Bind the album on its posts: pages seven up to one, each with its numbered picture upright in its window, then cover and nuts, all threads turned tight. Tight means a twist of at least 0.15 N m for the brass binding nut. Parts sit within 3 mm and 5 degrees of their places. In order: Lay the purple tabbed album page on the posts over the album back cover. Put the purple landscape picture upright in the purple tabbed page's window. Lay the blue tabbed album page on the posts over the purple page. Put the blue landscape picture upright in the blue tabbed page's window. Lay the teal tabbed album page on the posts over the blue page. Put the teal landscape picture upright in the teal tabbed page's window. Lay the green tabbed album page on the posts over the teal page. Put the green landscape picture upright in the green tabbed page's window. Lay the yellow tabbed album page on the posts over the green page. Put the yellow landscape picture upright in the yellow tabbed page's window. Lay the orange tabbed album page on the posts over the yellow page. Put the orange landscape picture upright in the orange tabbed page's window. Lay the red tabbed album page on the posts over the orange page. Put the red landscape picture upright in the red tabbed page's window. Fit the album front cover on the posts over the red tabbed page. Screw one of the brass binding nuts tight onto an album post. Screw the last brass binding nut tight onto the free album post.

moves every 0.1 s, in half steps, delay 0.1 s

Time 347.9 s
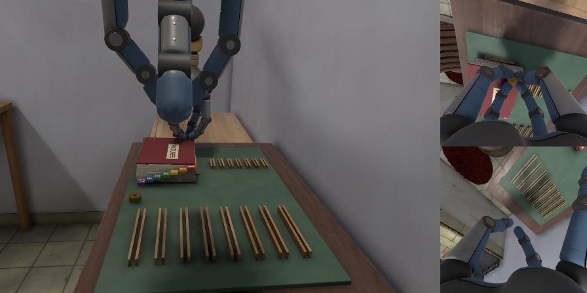C520 R484514336500600500599500513009t500486679i646500657m500514679r354500658e425417253 L475564457500600500544500590018t500517677i518507677m499480677r483503676e422432522

L494498501500504500500
L494498501500512500500t499481488i471497480
L494498499500520498500
L494498499500516498500t499482488i470497479m510530479r524489483
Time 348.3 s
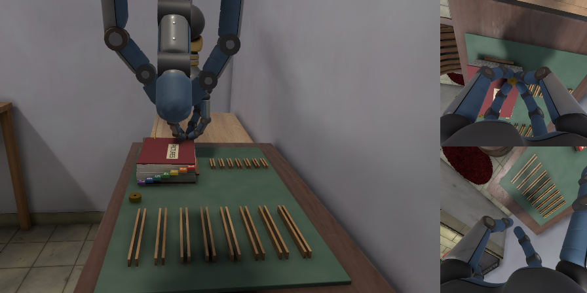C520 R484513336500600500599500513009t500486679i646500657m500514679r354500658e425417253 L475564457500600500550500586017t500517676i519505677m498480677r483502676e422432523

hold
hold
L496498500t499483489i471497480m503531479r526490483
L496498500500500500500t499486492i478497487m501523486r519499489
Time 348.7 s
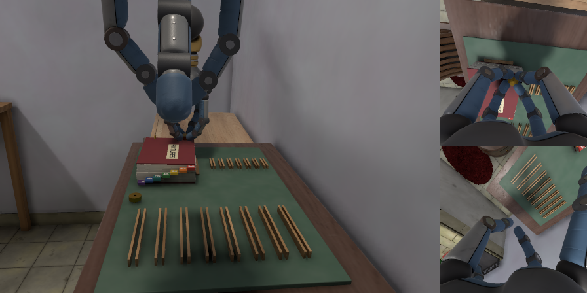C520 R484513336500600500599500513009t500486679i646500657m500514679r354500658e425417253 L475564457500600500552500585017t500517676i518505676m505481677r483495676e421432523

L496496500500492500500t500495498i492499496m500508496r507502497e505500494
L496496500500480500500t500501500i501500500m500499500r499503500e507498491
L496496500500460500500i501500500m500499500r499502500
L496496500500440500500t500501499i501499500m499498500r498502500
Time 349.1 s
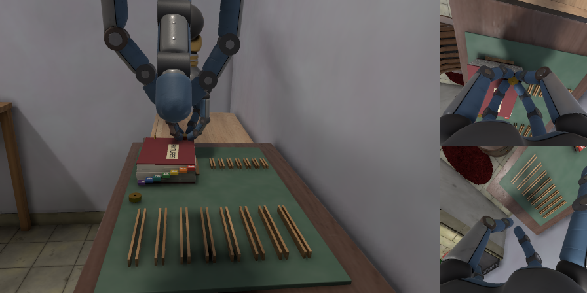C520 R484513336500600500599500513009t500486679i646500657m500514679r354500658e425417253 L475564457500600500537500593021t500519677i520506677m506479677r481496677e422431523

L496498502500432500500t500501499i502499500m499498500r498501500e502504498
L498498502500434500500t500502499i503499500m499497500r497501500
L498498500500460500500t500502499i503499499r497501499
L498500500500486500500t500501500r499501500
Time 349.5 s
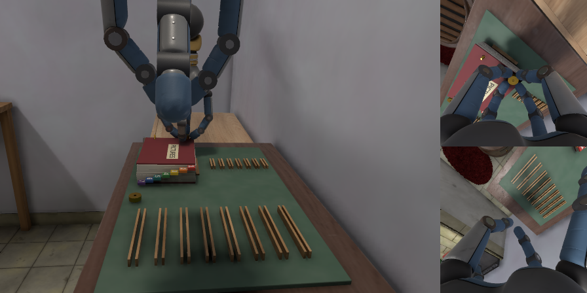C520 R483513336500600500599500513009t500486679i646500657m500514679r354500658e425417253 L475564457500600500494500600026t500522676i523505677m505477677r478497676e422432523

Lt500503501i502498501m498498501r498501501
Lt500504502i503497502m497497501r497502502
L498498502t500502502i502496502m496500501r498502502
L498498502500496500500t500494501i495497501m497506501r505502501
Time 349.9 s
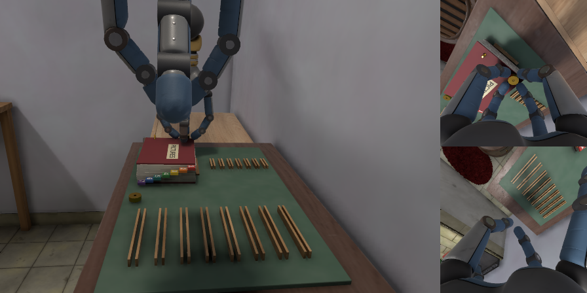C520 R484513336500600500599500513009t500486679i646500657m500514679r354500658e425417253 L475564457500600500493500600031t500525678i525502678m502475678r475499678e422432523

L496498502500490500500t500490501i489498501m498510501r510501501
L496500500500488500500t500495498i492499497m499507497r508501497e505500494
L498502500500490500500t500488493i480500489m500519489r519500489
Lt500480486i471500479m500530479r530500479
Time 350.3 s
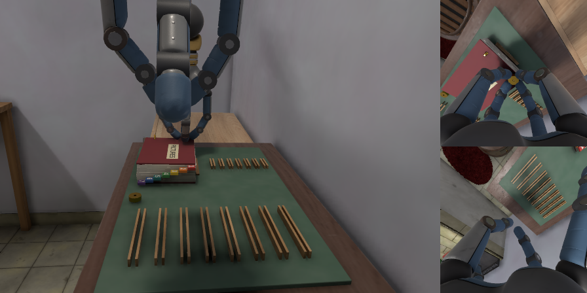C520 R483513336500600500599500513009t500486679i646500657m500514679r354500658e425417253 L475564457500600500485500599019t500519678i519500678m500481678r481500678e422431522

Lt500479486i469499479m499531479r531500479
L498498502500510498500
L498498502500520498500t500480487
L498498502500524500500i470500480
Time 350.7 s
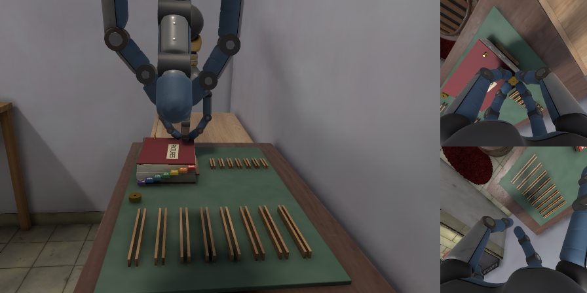C520 R484513336500600500599500513009t500486679i646500657m500514679r354500658e425417253 L475564457500600500492500600017t500518677i518499677m500482677r482500677e422431523

L498498502500524500500m501530480
L498498500500516500500
Li471503480r530498479
hold
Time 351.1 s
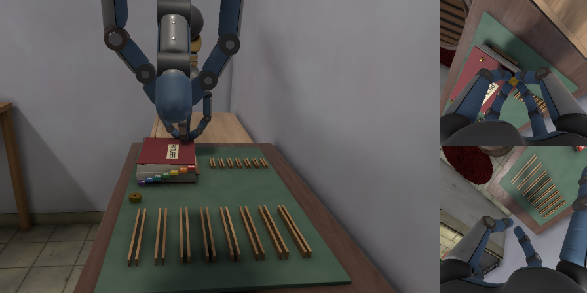C520 R484513336500600500599500513009t500486679i646500657m500514679r354500658e425417253 L474564457500600500503500600017t500518677i518498677m498482677r482502677e422432523

hold
Li471504480m504530479r530496479
hold
L500498500
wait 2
L498498500500512500500i471505480m505530480r530495479e505500494
L498498500500520500500
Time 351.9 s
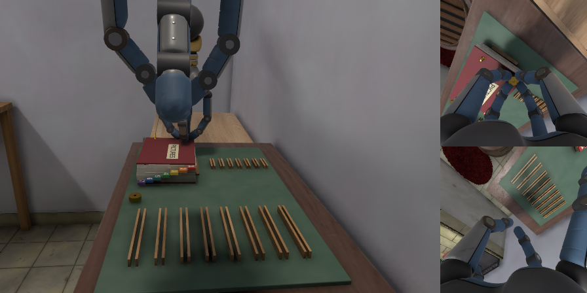C520 R483513336500600500599500513009t500486679i646500657m500514679r354500658e425417253 L475564457500600500506500600017t500518677i518499677m498482677r482502677e422432522

L498498500500516500500
Li471507480r530494479
Lm507530479r530493479
hold
L498498500500504500500
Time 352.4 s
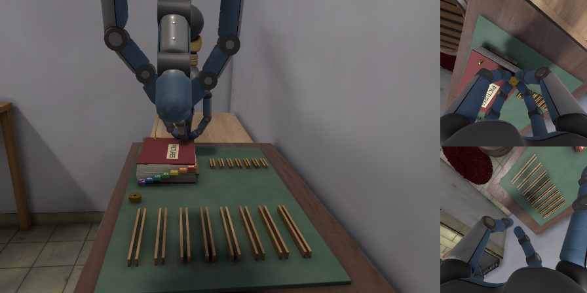C520 R484513336500600500599500513009t500486679i646500657m500514679r354500658e425417253 L475564457500600500512500599017t500518677i518498677m497482677r482502677e422432522

L498498500500514500500t499480487i471509480m508530480r530492479
L498498500500520500500
L498498500500516500500
Lt499480487i471511480m510530480r530490479
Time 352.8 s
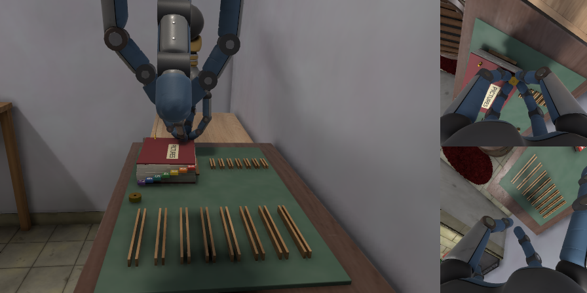C520 R484513336500600500599500513009t500486679i646500657m500514679r354500658e425417253 L475564457500600500521500598017t500518677i518497677m496482677r482503677e422432523

hold
hold
L498496500500496500500t499489494i485504491m504516491r516496491
L498496500500488500500t500499500i499500500m500501500r501500500
L498496500500484498500t500501500i501500500m500499500r499500500e502498496
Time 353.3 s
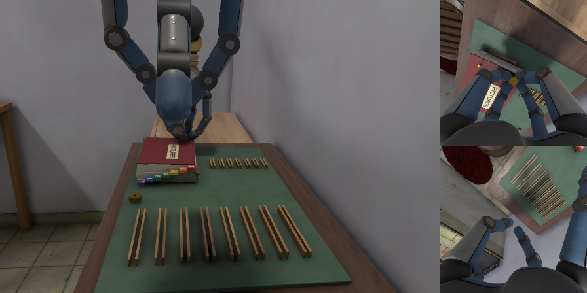C520 R484513336500600500599500513009t500486679i646500657m500514679r354500658e425417253 L475564457500600500517500598018t500519677i518497677m496481678r481503678e422432523

L498494500500482498500t500501500i501500500m500499500r499500500
L498488500500488500500t500502499i502500499m500498499r499500499
L498480498500494500500t500502499i502500499m500498499r498500499
L493476485500484500500t500509500i510501500m501491500r491499500
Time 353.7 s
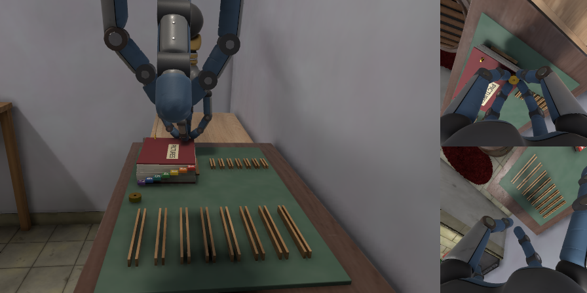C520 R484513336500600500599500513009t500486679i646500657m500514679r354500658e425417253 L475562457500600500507500600023t500521678i520497678m496479677r479503678e421430523

L487474471500468500500i510502501m502491501r490498501e512486481
L481482452500448500500t500507501m503492501r492497501e521490470
L476490435500434500500m502496501r496498501e528498461
L475494431500428500500i502501501e528502461
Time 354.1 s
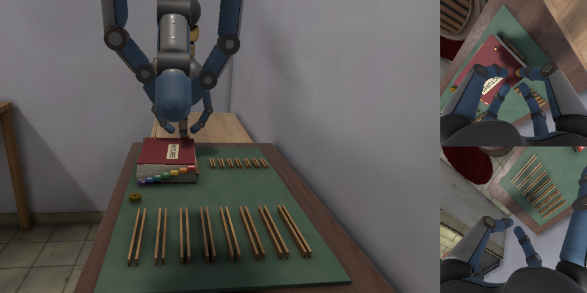C520 R483513336500600500599500513009t500486679i646500657m500514679r354500658e425417253 L472558448500600501476500597041t500530678i530499678m499470678r470501678e425427517

L477494431500426500500m501499501e528504459
L475494431498426500500e529504455
L475496431498426500500
L475496431500426500500
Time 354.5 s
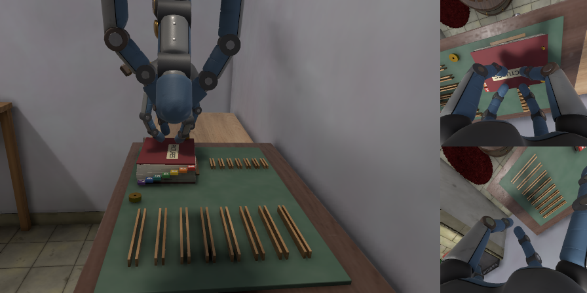C520 R484514336500600500599500513009t500486679i646500657m500514679r354500658e425417253 L468557432500600501428500569043t500531678i531500679m500469679r469501679e431427508

L473500429500424500500e527512455
L475502429498424500500e527512449
L475502429498424500500e525516452
L475504431498424500500e523520452
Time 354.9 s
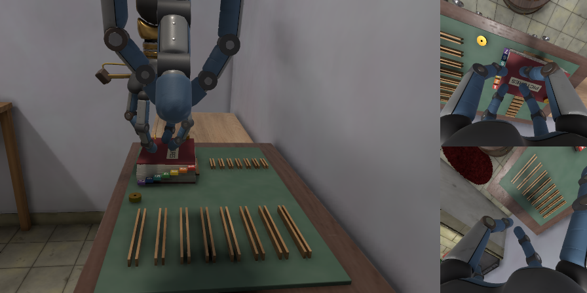C520 R484513336500600500599500513009t500486679i646500657m500514679r354500658e425417253 L463557416500600500402500518043t500531678i531500679m500469679r469501679e437429497

L473504431500426500500e523522448
L475502431500426500500e521520448
L477502433498428500500e519520448
L479504446498440500500
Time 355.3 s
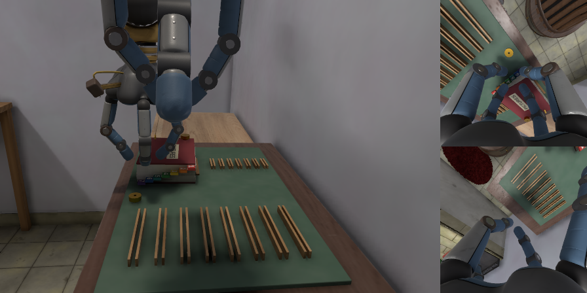C520 R484514336500600500599500513009t500486679i646500657m500514679r354500658e425417253 L458558400500600500407500462043t500531678i531500679m500469679r469501679e442433485

L485502466500460498500
L491502485500480500500
L496498496498492500500
hold
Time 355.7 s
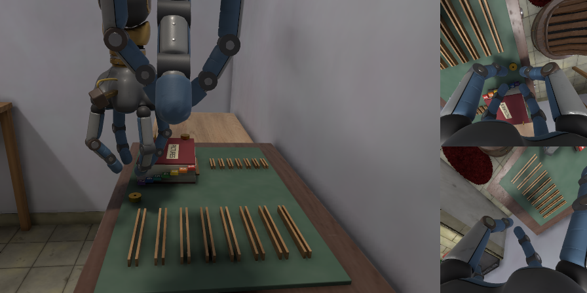C520 R484514336500600500599500513009t500486679i646500657m500514679r354500658e425417253 L456559393500600501421500439043t500531678i531500679m500469679r469501679e443435482

hold
hold
L498510500
L498524500
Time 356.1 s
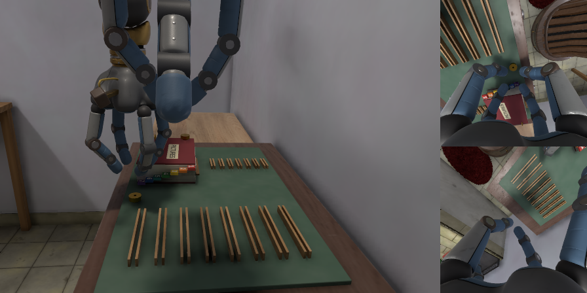C520 R484513336500600500599500513009t500486679i646500657m500514679r354500658e425417253 L456559393500600500421500439043t500531678i531500679m500469679r469501679e444435482

L500540502500502500500e505528488
L500550502e505534486
L498550502e506538484
L496546502
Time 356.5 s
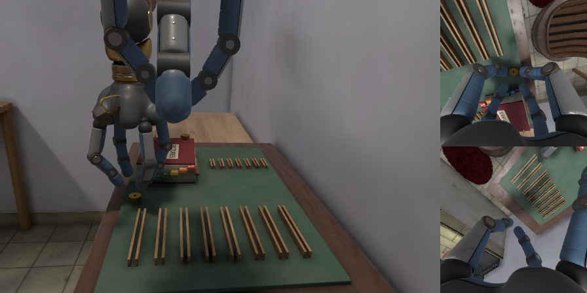C520 R484514336500600500599500513009t500486679i646500657m500514679r354500658e425416253 L456569393500600500420500440043t500531678i531500679m500469679r469501679e445442479

L498534502
L496526504
L498512502
hold
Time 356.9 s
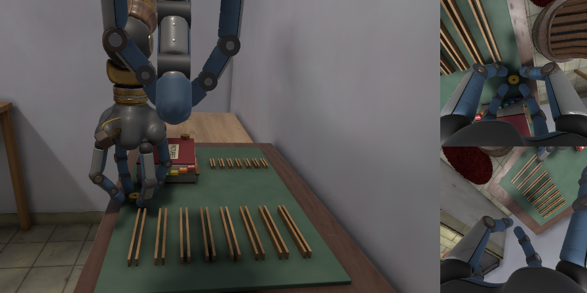C520 R484514336500600500599500513009t500486679i646500657m500514679r354500658e425416253 L456576393500600500420500440043t500531678i531500679m500469679r469501679e445447478

hold
L498500500t500498500i497500500m500503500r502499500
Lt500492500i492500500m500509500r508499500
L496500500t500489500i488500500m501512500r512500500
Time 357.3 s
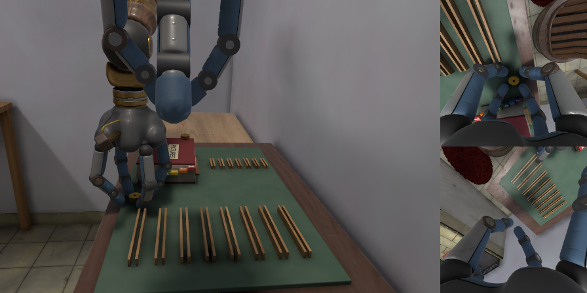C520 R484513336500600500599500513009t500486679i646500657m500514679r354500658e425416253 L457576393500600500420500440039t500528679i528500679m499470680r471500679e445447478

Lt500489500i488500500m501514499r512500500
Lt500498499i496500498m501506497r504500498
L496502500t500495497i491500495m500511494r509500495
Lt500491494i485500491m500515491r514500491
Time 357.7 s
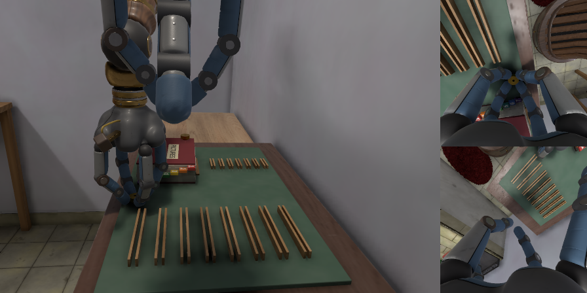C520 R484514336500600500599500513009t500486679i646500657m500514679r354500658e425416253 L456576393500600500420500440021t500520678i520500678m500480678r480500678e445447478

Lt500489495i483500491m500517491r516500491
hold
hold
Lt500491495m501515492
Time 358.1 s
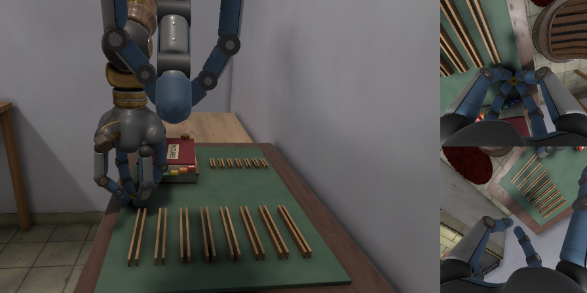C520 R484513336500600500599500513009t500486679i646500657m500514679r354500658e425416253 L456576393500600500420500440018t500519678i518500678m500481677r481500677e445447478

hold
hold
L498498504
hold
hold
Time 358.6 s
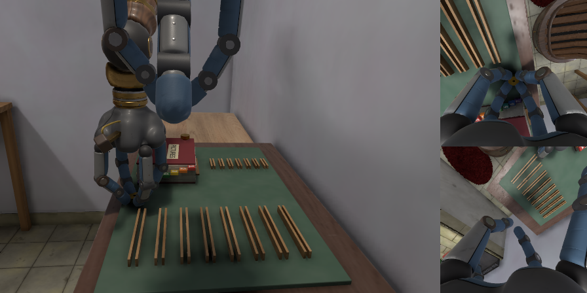C520 R484514336500600500599500513009t500486679i646500657m500514679r354500658e425416253 L456576393500600500420500440018t500519677i518500678m500481677r481500677e445447478

hold
L498492502
L498482502500498500500
L498464502500492500500
Re506506503 L498446504500484500500e497466510
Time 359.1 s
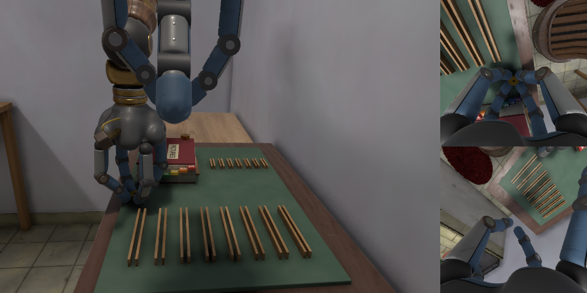C520 R484514336500600500599500513009t500486679i646500657m500514679r354500658e425416253 L456574393500600500421500438018t500519677i518500678m500481677r481500677e445445479

L496434516500476500500e494456521
L497432532500468500500e488456541
L494448558500464500500e480464560
L496466580500464500500e475470570
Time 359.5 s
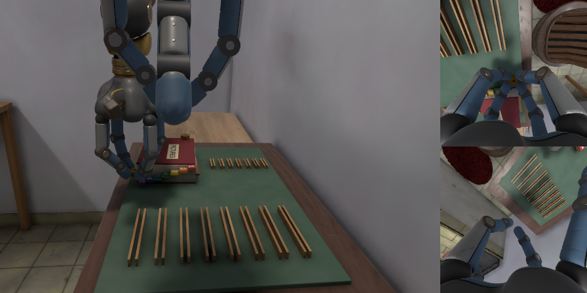C520 R484513336500600500599500513009t500486679i646500657m500514679r354500658e425416253 L456560398500600500435500424018t500519677i518500678m500481677r481500677e442434488

L494478594500464500500e468476581
L496482600500464500500e464478579
L494490602500464502500e460484578
L494490602500464502500r515499492e454484580
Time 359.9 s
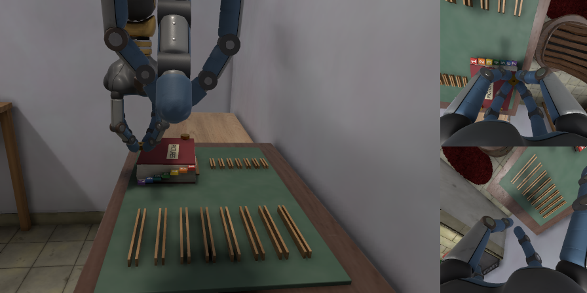C520 R484513336500600500599500513009t500486679i646500657m500514679r354500658e425416253 L455555418501600500459500409018t500519677i518500678m500481677r481500677e433428506

L494496602502464500500e452488577
L494500602502466500500e450492571
L494502600500466500500e449492567
L494506596500466500500e449494561
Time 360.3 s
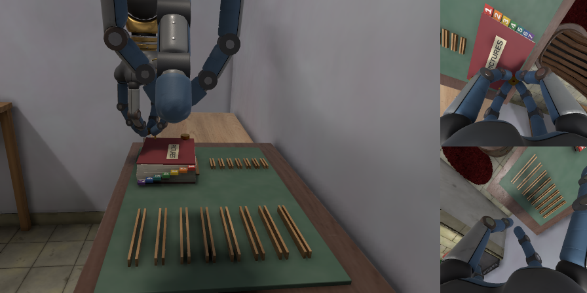C520 R483514336500600500599500513009t500486679i646500657m500514679r354500658e425416253 L454555440500600500485500401018t500519677i518500678m500481678r481500677e420425523

L496506580502472500500e459498548
L496508560502478500500e470502533
L497508534502488500500e486504517
L499508514502496500500e497508506
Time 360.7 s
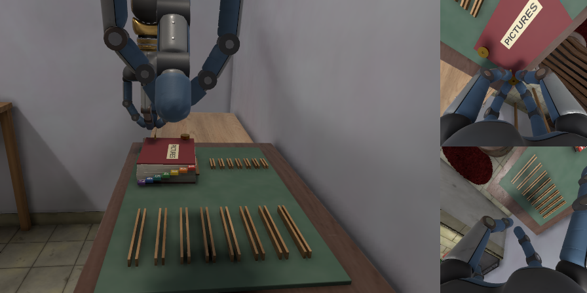C520 R483513336500600500599500513009t500486679i646500657m500514679r354500658e425416253 L452557456500600500505500400018t500519677i518500678m500481678r481500677e413425531

Le504506498
L498502500
L496500500500500500500
hold
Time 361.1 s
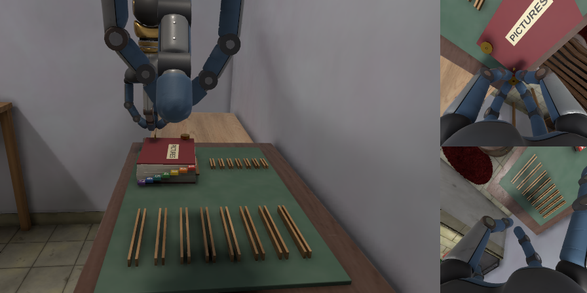C520 R484513336500600500599500513009t500486679i646500657m500514679r354500658e425416253 L453558457500600501506501400018t500519677i518500678m500481678r481500677e413426531

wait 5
L498498500
hold
L498500500
L498500500
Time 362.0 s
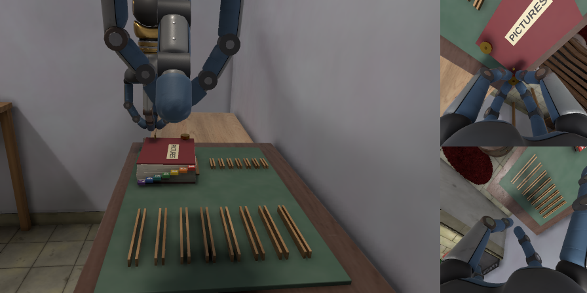C520 R484513336500600500599500513009t500486679i646500657m500514679r354500658e425416253 L452558457500600500506500400018t500519677i518500678m500481678r481500677e413426531

hold
hold
L500500498
L502502496t500490494i485499491m500515492
L505506492
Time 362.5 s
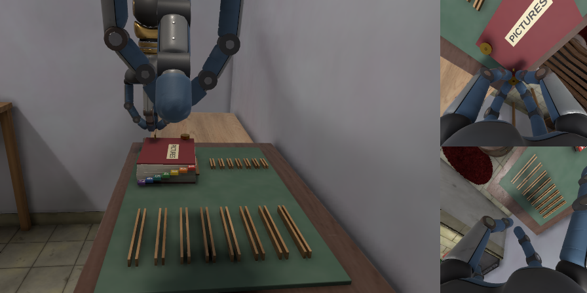C520 R483513336500600500599500513009t500486679i646500657m500514679r354500658e425416253 L453558456500600500506500400018t500518677i518500678m500481678r481500677e414426531

L507508491
L507508493
L504508496
L500508498
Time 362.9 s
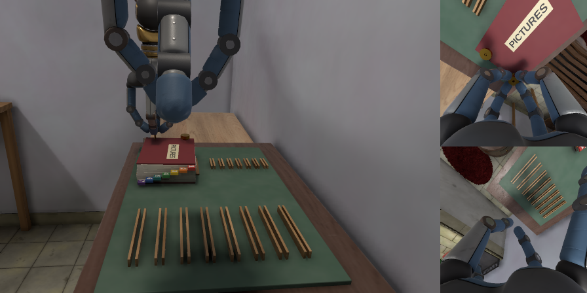C520 R484513336500600500599500513009t500486679i646500657m500514679r354500658e425416253 L455560455500600500506500400018t500518677i518500677m500481678r481500677e415429529

L498508500
L498506500
L498504500
hold
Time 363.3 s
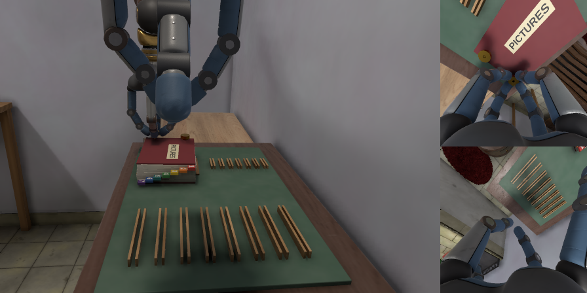C520 R483513336500600500599500513009t500486679i646500657m500514679r354500658e425416253 L455562455500600500506500400018t500518677i518500677m499481678r481500677e416430529

hold
hold
L498502502
L498506502e495522510
L498506500e495532510
